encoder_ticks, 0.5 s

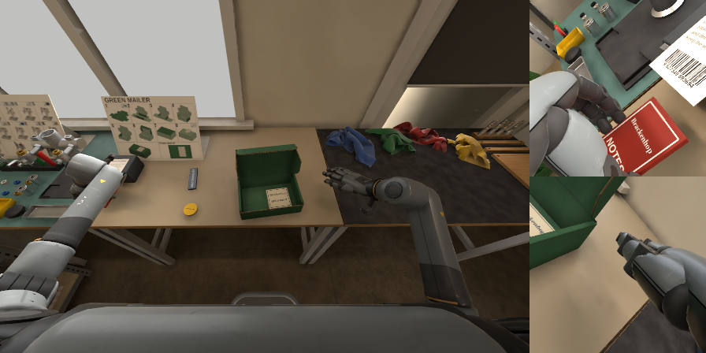R joints -12 27 14 113 -129 67 148, 472 -282 913, 10 3 -99, 90 42 10, 28, tips 58 103 74, 33 143 97, 6 152 102, -22 144 97. L joints 9 52 -8 76 15 -80 88, 498 643 871, 0 0 -100, -7 -100 0, 54, tips 17 -9 123, 27 -80 124, 6 -80 124, -15 -78 121. Torso joints 721. Base. Head 0 52. Camera 125 0 1469, 61 0 -79, 0 -100 0
1907,2355,2212,3333,585,2814,3737,28,58,103,74,33,143,97,6,152,102,-22,144,97,2145,2636,1952,2910,2223,1142,3050,54,17,-9,123,27,-80,124,6,-80,124,-15,-78,121,721,0,0,2048,2047,2640

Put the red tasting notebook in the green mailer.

1905,2354,2211,3332,585,2812,3735,28,59,103,74,33,142,97,6,152,102,-22,143,98,1969,2647,1965,3266,2198,1066,3037,39,17,-19,124,27,-76,124,6,-76,124,-15,-78,121,722,0,0,2048,2046,2640
